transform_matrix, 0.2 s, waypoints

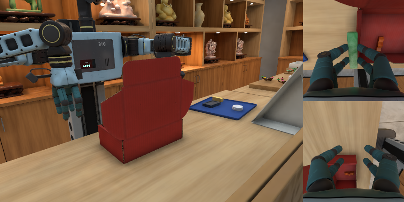R 433 -225 151, 0 0 -100, -100 0 0, 50, tips 18 -33 131, 19 33 131, -19 33 131, -19 -33 131. L 476 125 115, 0 1 -100, 2 -100 0, 16, tips 19 14 131, 19 -18 131, -19 -16 131, -19 16 130. Base. Camera 1047 -365 342, -77 57 -28, 60 80 -4
right matrix: 0.004 -1.000 -0.001 0.433 -1.000 -0.004 -0.002 -0.225 0.002 0.001 -1.000 0.151; gripper: 0.050; thumb: 0.018 -0.033 0.131; index: 0.019 0.033 0.131; middle: -0.019 0.033 0.131; ring: -0.019 -0.033 0.131
left matrix: 1.000 0.016 0.000 0.476 0.016 -1.000 0.005 0.125 0.000 -0.005 -1.000 0.115; gripper: 0.016; thumb: 0.019 0.014 0.131; index: 0.019 -0.018 0.131; middle: -0.019 -0.016 0.131; ring: -0.019 0.016 0.130
base: 0.000 0.000 0.000

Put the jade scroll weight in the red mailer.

right matrix: 0.003 -1.000 -0.001 0.433 -1.000 -0.003 -0.001 -0.226 0.001 0.001 -1.000 0.150
left matrix: 1.000 0.023 0.005 0.479 0.023 -1.000 -0.002 0.051 0.005 0.002 -1.000 0.116; gripper: 0.001; thumb: 0.019 0.000 0.125; index: 0.019 0.005 0.121; middle: -0.019 0.007 0.120; ring: -0.019 -0.004 0.121
